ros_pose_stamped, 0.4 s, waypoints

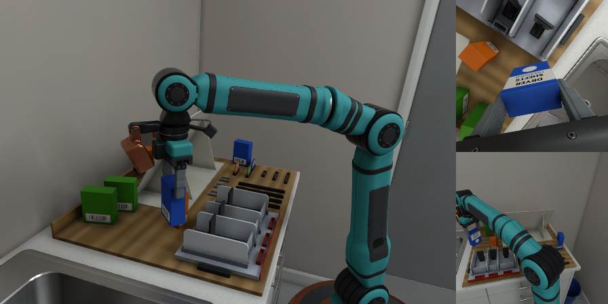R 673 207 194, 0 0 -100, -50 87 0, 67. Base. Camera 560 901 554, -1 -93 -36, -100 -1 6
pose: {position: {x: 0.6733, y: 0.2065, z: 0.1938}, orientation: {x: 0.257, y: -0.967, z: -0.001, w: 0.001}}
gripper: {position: 0.0672}
base: {forward: 0.0000, left: 0.0000, turn_left: 0.000}

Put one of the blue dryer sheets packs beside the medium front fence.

pose: {position: {x: 0.5845, y: 0.2142, z: 0.2166}, orientation: {x: 0.004, y: -1.000, z: 0.000, w: 0.000}}
gripper: {position: 0.0658}
base: {forward: 0.0001, left: 0.0001, turn_left: 0.000}
